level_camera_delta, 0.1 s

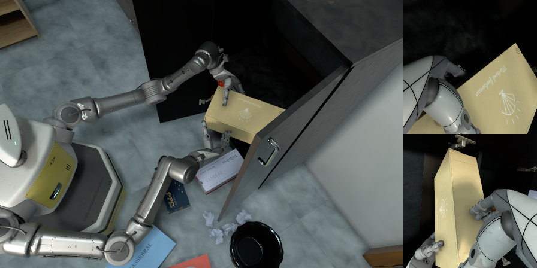R 85 994 514, 16 -10 98, 79 62 -6, 104, tips 9 -10 133, 25 113 135, 7 109 135, -11 113 131. L 166 1000 643, 16 44 -88, -71 -57 -42, 104, tips 9 10 133, 25 -115 134, 7 -115 135, -11 -113 131. Camera 1608, 2 90 44, 100 -2 0

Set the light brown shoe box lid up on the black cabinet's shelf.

R534507541500501493500t500500500i500499500m502511500r500500500 L536510520499500499489t500497501i501512503m498523502r500501500
